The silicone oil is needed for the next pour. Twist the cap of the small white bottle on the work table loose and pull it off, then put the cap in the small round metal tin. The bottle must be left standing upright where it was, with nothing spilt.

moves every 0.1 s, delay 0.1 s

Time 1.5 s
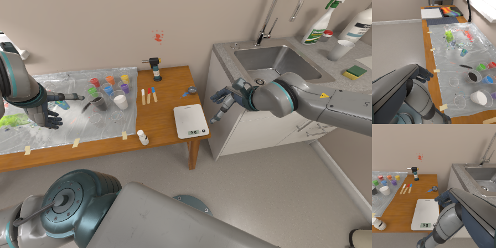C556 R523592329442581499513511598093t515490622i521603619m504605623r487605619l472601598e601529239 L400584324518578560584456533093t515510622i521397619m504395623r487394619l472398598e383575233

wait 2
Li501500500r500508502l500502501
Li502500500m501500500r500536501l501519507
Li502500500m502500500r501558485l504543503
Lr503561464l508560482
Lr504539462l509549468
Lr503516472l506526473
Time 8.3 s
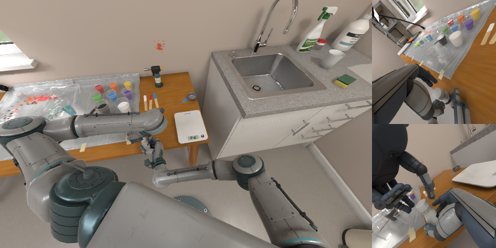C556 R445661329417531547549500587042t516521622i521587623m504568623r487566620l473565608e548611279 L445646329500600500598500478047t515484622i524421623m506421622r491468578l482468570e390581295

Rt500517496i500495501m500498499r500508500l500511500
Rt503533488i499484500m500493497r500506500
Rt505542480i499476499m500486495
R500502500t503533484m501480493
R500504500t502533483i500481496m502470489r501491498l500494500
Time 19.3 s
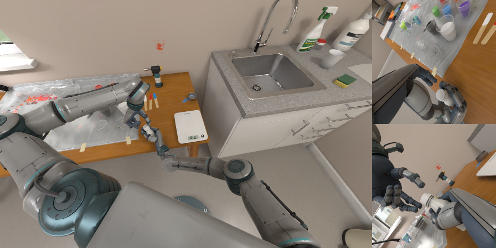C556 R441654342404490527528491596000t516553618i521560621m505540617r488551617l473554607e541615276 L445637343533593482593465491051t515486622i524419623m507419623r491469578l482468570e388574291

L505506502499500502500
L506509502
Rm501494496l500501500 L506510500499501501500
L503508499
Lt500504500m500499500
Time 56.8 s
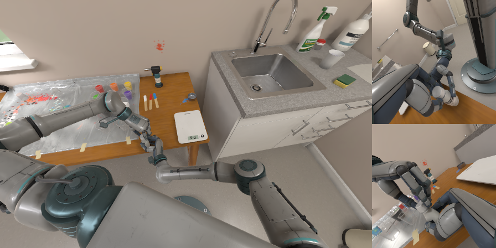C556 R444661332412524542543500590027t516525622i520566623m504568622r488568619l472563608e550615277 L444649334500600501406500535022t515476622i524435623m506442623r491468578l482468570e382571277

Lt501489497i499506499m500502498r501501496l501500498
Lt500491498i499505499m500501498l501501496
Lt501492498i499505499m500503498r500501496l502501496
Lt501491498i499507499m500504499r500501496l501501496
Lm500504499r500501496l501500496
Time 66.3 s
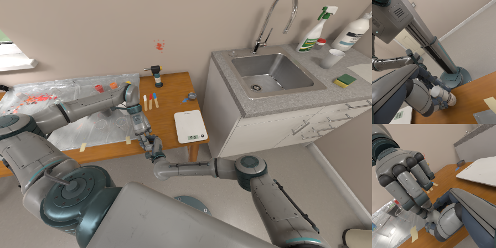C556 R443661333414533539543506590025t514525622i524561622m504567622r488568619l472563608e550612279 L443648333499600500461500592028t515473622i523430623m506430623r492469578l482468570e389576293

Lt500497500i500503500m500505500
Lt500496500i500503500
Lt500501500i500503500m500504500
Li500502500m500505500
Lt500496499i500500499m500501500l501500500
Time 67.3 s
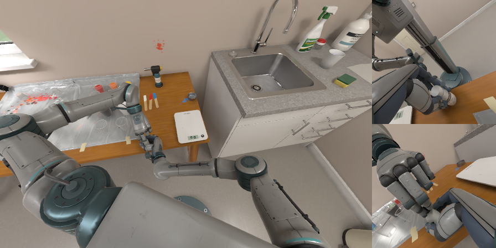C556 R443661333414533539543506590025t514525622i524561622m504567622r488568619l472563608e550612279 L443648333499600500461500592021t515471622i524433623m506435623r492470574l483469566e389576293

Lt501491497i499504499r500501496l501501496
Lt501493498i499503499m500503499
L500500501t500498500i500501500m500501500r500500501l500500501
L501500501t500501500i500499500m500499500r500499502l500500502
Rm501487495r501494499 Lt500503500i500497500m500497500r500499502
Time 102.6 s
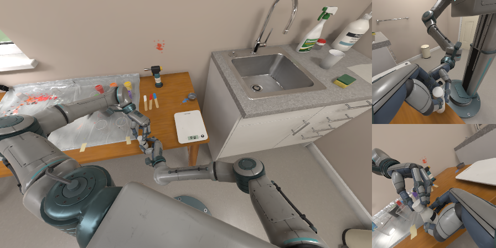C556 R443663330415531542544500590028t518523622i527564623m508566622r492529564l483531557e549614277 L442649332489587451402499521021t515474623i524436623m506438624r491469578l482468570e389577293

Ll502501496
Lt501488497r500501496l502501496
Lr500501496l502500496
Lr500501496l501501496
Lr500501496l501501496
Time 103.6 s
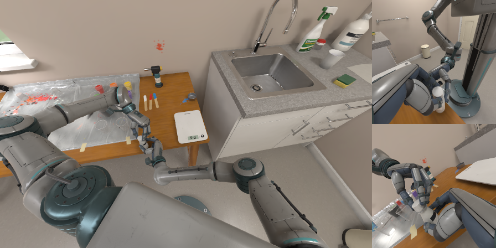C556 R443663330414531542544500590028t518523622i527564623m508566622r492529564l483531557e549614277 L442649332489587451402499521018t514472622i525438623m506440622r492472568l483469559e389577293

L500500501500499500500
Ri493474490 L499500501500496500500t506465483i495521493m499516492r500500497
L499500501500491499500t505466484i495520494m499515493r500500497
L498500501500487499500t505469486i496519494m499514493
R501505500i500475492 L498500501499485500500t507467485i496521493m499516492
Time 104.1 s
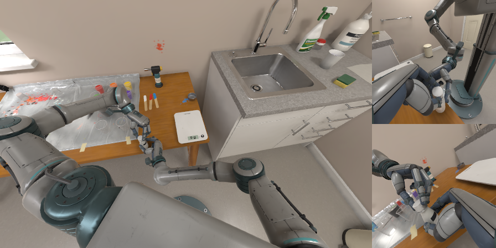C556 R443662330414530542544499590028t517523622i520566623m507566622r492529564l483531557e549614277 L442649333494587451401499512018t512471622i524437623m506439622r492472565l483469557e387576290

L498501501499485500500t509468486i497519494m500515493
L499501501500490500500t510467485i496520493m500516492r500499498
Rt502542479i496474491 Lt511464482i496522492m500519490
Lt512460479i495524491m498521489
L500500501500500499500t512459477i496526490m497522488
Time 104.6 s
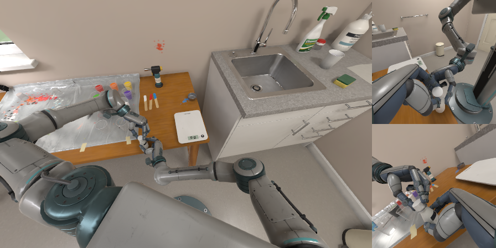C556 R443663330414530542544500590028t518523622i525565623m508567623r492529564l483531557e549614277 L442649333501587450400499495018t511471622i523438623m510439623r492471565l483469557e385575287

Lt511461479i498524491m495520489r500500498l501500500
Lt512460479i497525491
L500501500499499500500t510467485i497522493m500511495
L499500499499493500500t509466484m498512494
L499499499500488499500t509462480i491523492m498515493
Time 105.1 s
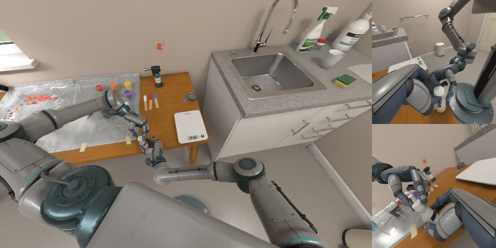C556 R443663330414530542544500590028t517523622i525565623m508567623r492529564l483531557e549614277 L442649333502587450400499493015t514471622i529438623m507442621r492471564l483469556e385575285

L498500499500485499500t511459476i491526490m499516491
L498500499500484499500
L499500499500490499500
Lt514462478i490529488m501510494
L501500500499499500500
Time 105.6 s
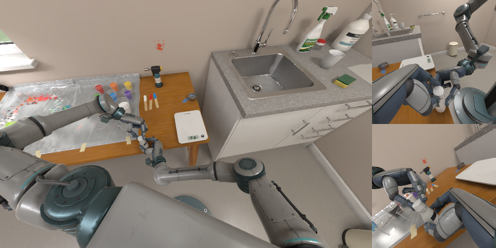C556 R444663330414530542544500590028t517523622i525565623m508567623r492529564l483531557e549614277 L441649333513587452404500472011t510467620i528437623m503446620r492471564l483469556e382573279

Lt515463479i491531487m502510495
hold
L501500499499499499500
L501500499499494499500
L500500499500488499500i493533487m501509495
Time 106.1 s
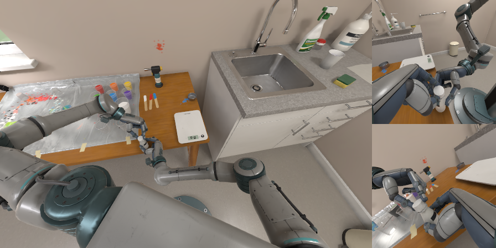C556 R443663330414530541544500590028t517523622i525565623m508567623r492529564l483531557e549614277 L441649333514587452404499471011t511467620i526436623m504446620r492471564l483469556e382573278

L499500498500484499500e496492482
L499500498499484500500
L500500498499490500500t516463479i495531487
L501500499500496499500
hold
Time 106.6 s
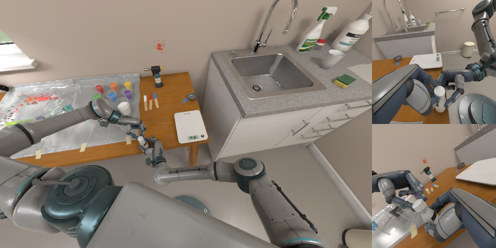C556 R443663330414530541543500590028t516523622i525565623m508567623r492529564l483531557e549614277 L440649333524587456413499451009t510466620i524437623m505447620r492471564l483469556e380570272

Lt517464479i495532486m501508496
L501500499499499499500
L501500499499494499500
L500499498500488499500
Rt505544478i495477492 L500500497500485499500t512467482i496534485m499510495
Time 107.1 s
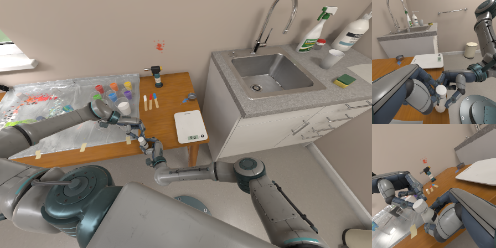C556 R444663329414530541543500590028t516522622i525564623m508566622r492529564l483531557e550614277 L440649333527587458416499445002t515463619i522438623m506453617r492471564l483469556e380570268

L500500497499484499500
L501500498499490499500
Lt510467480i495531484m500506497
Lt505465478i496523490
Lt502475485i497517492m500501500l500500501
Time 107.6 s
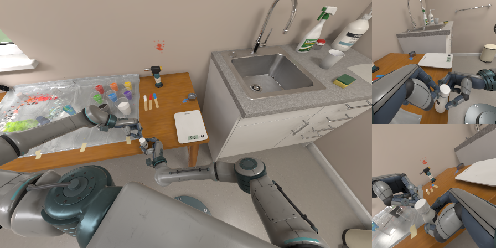C556 R444662329414530542544499590028t516522622i524564623m508566622r492529564l483531557e550614278 L439649333534587464427500431000t518454618i522447621m505461613r492471564l483469556e379568264

Lt502481489i497515494m500498502r499499499l500500502
L500500499t503480489i495517492m500501501r499499500l500500503
L499499501t503479488m500503500
L499498501t502483492i494515494m500502501
Lt502483491m500502500r500499500l501500502
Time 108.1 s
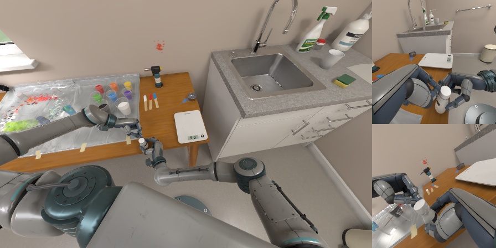C556 R443662329414530542544499590028t515522622i524564623m508566622r492529564l483531557e549614277 L439649334534587464428500431000t516450617i526448620m505460616r492471565l483469558e379569264

Lt503483490i494514494m500503499r499500500l501500502
L500499498t502486493i494512495m500502500r500500501l501500503
Lt502493497i496508496m500499501r500501497l501500499
Lt501502501i501504498m500495504l501500496
R499501501500500500500 L499501501500500500500t499507502i501500500m500491505l501499498
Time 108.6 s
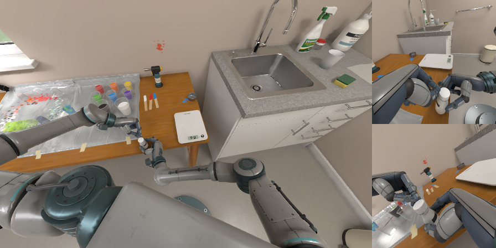C556 R443662330414530542544499590028t515522622i524564623m508566622r492529564l483531557e549614277 L439647334534587464427500431000t515449618i524449620m505460618r492471566l483470558e379568263

Li501500500m499491505r500499500l501499503
Lt498507502r499499504l500500507
Lr499499505l500500507
Lt498506502
Lt497506502i501500500m498491505
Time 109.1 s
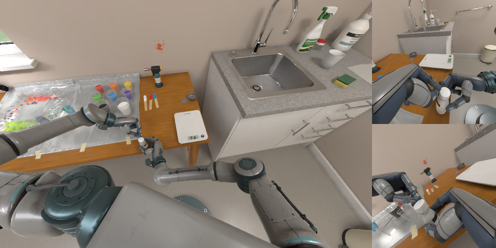C556 R443662329414530542544499590028t515522622i523564623m507566622r492529564l483531557e549614277 L439647334535587464428500431000t516450618i526448621m505459618r492470570l482469562e379568263

L500499500t497508502i501499500m498490505r500500501l501499502
L499495501t497510502i501497501m497488505r500499503l501500504
L499493501t497522503i500487503m498477506l500500505
L501493499t496534504i501472503m496466507r500499503l500500505
L502494499500507500500t498527502i500477502m500474502r500499503l500499502
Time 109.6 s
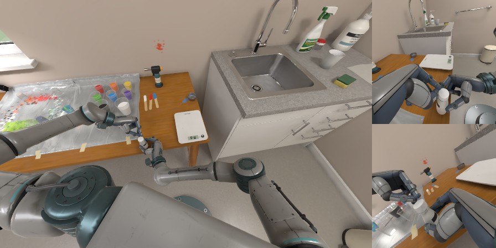C556 R443662329414530542544499590028t515522622i523564623m507566622r492529564l483531557e549614277 L439645334534587464428500431006t514463620i527439623m502444623r492469574l482469566e379568262

L502497500500517500500i499487500m501485499l500499502
L503500500500527500500t501505500i498497499m503494498r500500502l500499502
L505500500500536500500i498500499l500499502
L505500499500541500500t501499501i498501500m502499500l500499502
L505500498499543500500l500499502
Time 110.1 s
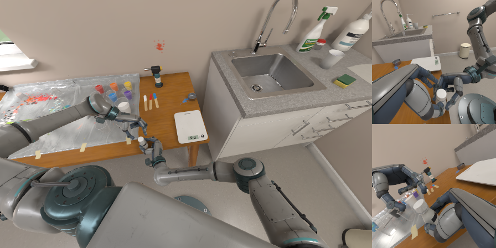C556 R443662329414530542544499590028t515522622i523564623m507566622r492529564l483531557e549614277 L440644333515587453404500471046t513484621i525421623m504423623r492468578l482468569e382572279

Rt505544479i497476492 L506501498500544500500t501499500m501500500
L506502497500544500500
L505503497500539501500t501499500i499501499m501501499
L504503497500534501500m501500500
L503503498500526500500
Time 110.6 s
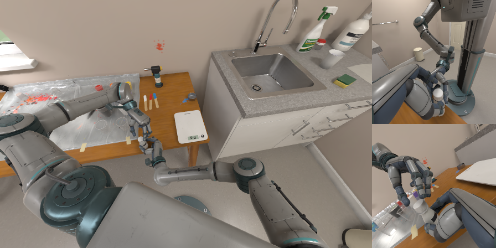C556 R443662329414530542544499590028t515522622i524564623m507566622r492529564l483531557e549614277 L442645331478587455411500545044t514482622i524423623m506423623r492468578l482468570e392578298

L502502498500518500500
L501501499500510500500
hold
hold
L499501500500500501500
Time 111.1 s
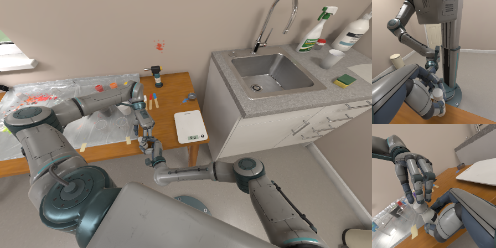C556 R443662329414530542544499590028t515522622i524564623m507566622r492529564l483531557e549614277 L443645331468587462423500564044t515482622i523423622m506422623r492468578l482468570e395579301

hold
Lt500499500m500501500
L500502499t501490498i500505500m500506498r500501498l501500499
R500502500 L501504498t500498500i500501501m500502500r499500500l501500500
R500503500 L501505497t501488498i500506500m500507499r500501498l501500498
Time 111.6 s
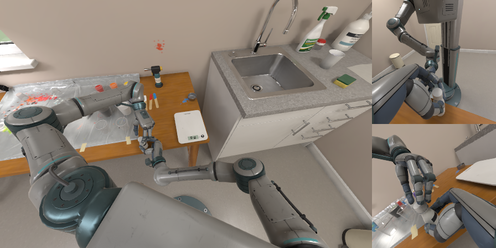C556 R443662329414530542544499590028t515522622i524564623m507566622r492529564l483531557e549614277 L443646331468587462423500564036t515477621i523425622m506426622r492469578l482468570e395579302

R500504499 L500506498t500504501i500499500m500499501r500500501l500500501
L500506499t500504501
R500504500t503543479i496475491 L500506500r500500501
R500504500 L500505500
L500503500
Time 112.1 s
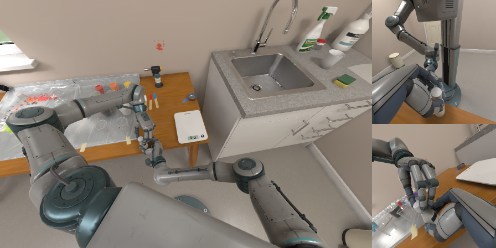C556 R443662330414529542544499590028t516523622i523565623m507566622r492529564l483531557e549614277 L443649330467587462423500564039t515479622i523425623m506426623r491469579l482468570e395579302

hold
hold
L500500502t500498500i500499500m500501500r500500499
L500500504t500493499i500502500m500504499r500500498l501500499
Lt500494500i500503500m500505500r500500499l501500500
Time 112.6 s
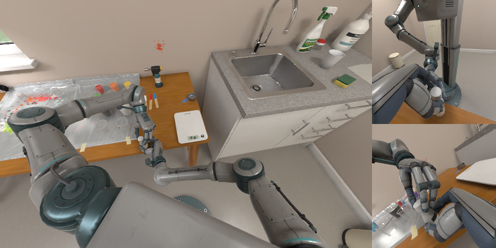C556 R443662330414529542544499590028t516523622i522565623m507566622r492529564l483531557e549614277 L443649330468587462423500564038t515479622i523425623m506426623r491469578l482468570e396580302

Li500504500m500505500
Lt500497500i500504500m500504500
Rt502543479 Lt500496500m500505500
Lt500501500i500503500m500505500
Li500503500m500505500
